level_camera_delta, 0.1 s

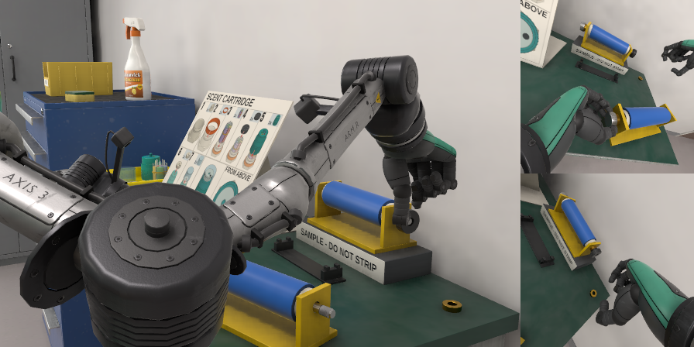R 201 201 682, 17 98 4, 53 -13 84, 23, tips 16 19 106, 17 72 107, 6 43 74, -10 40 65, -21 39 59. L -89 283 755, 55 50 -67, -69 -17 -70, 25, tips 15 -25 125, 21 -65 126, 4 -65 125, -12 -59 122, -27 -61 109. Base. Camera 342, 0 20 98, 100 0 0

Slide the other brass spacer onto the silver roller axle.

R538531510484501489499t500501500i500502500m500500501r500500501l500499500 L501499499500500500485t502485497i499509498m501505498r500500500l500500500 B500500500
